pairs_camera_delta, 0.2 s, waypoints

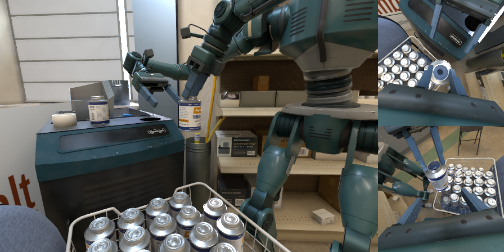R -71 -79 561, 62 71 -34, -63 17 -76, 96. L 4 -92 501, -44 80 41, 48 -17 86, 39. Camera 941, -1 -98 -20

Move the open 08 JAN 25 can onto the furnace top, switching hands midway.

R: position x=+3 y=+0 z=-2 rotation rx=-1.1 ry=-1.7 rz=-0.6 | L: position x=-3 y=-8 z=-1 rotation rx=+0.0 ry=+0.8 rz=+0.5 grip=-39
